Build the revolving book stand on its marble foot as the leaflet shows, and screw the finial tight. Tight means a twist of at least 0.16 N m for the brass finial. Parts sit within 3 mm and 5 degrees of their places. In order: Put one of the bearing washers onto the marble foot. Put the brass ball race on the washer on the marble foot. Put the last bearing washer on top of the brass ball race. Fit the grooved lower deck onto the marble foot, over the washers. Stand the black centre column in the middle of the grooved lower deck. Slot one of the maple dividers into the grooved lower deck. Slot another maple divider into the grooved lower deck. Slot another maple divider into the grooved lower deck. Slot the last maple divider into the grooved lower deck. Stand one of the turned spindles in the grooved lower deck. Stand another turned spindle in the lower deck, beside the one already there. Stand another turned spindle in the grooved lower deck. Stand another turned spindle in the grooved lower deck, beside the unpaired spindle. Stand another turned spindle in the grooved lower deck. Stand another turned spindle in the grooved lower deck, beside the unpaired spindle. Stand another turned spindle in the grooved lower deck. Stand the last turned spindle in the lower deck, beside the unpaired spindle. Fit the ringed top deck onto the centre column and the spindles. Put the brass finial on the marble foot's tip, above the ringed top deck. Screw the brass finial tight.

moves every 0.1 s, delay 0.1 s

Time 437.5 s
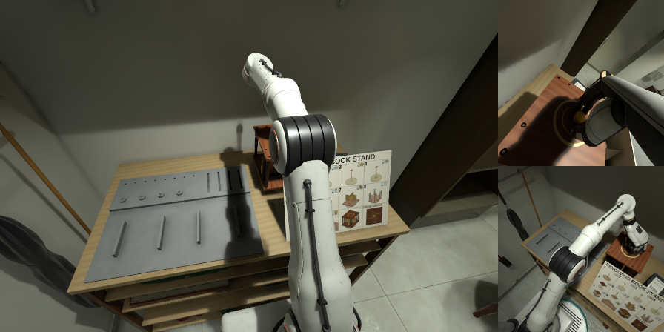C543 R539623436500600500599500513036t521538676i534595678m509595678r486557594l469556584e524557324

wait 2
R501487499
R501476499
R501472499
R500477499
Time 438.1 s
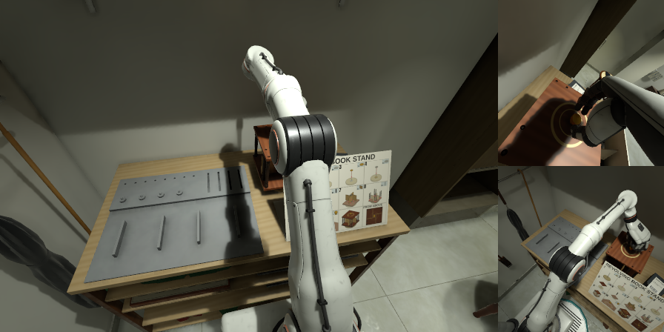C543 R539616436500600500599500513036t521538676i534595678m509595678r486557594l469556584e524557324

R498483497
R494489492
R484490483
R474489475
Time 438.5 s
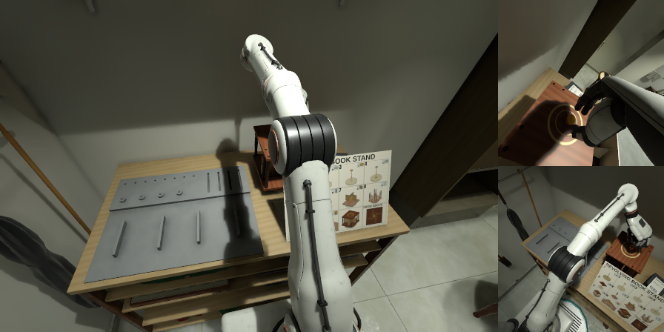C543 R537610434500600500599500513036t521538676i534595678m509595678r486557594l469556584e523557324

R466488470
R462490468
R460492468
R459493468
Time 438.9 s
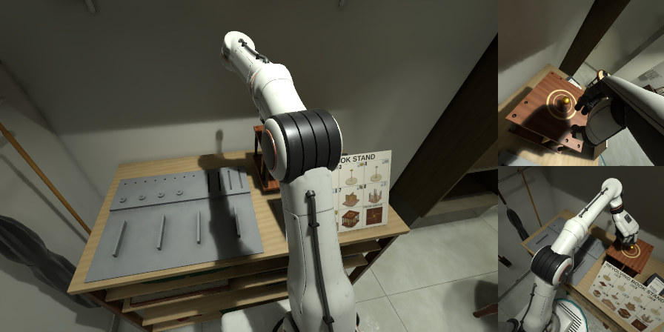C543 R522605421500600501599500513036t521538676i534595678m509595678r486557594l469556584e520550314

R459495468
R459496468
R462495470
R466495474499500501500
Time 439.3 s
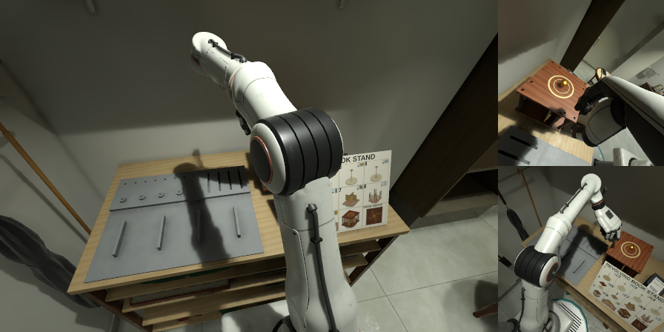C543 R504603408501600501599499513036t521538676i534595678m509595678r486557594l469556584e516545305

R474495480
R482496486
R491498492
R498499497
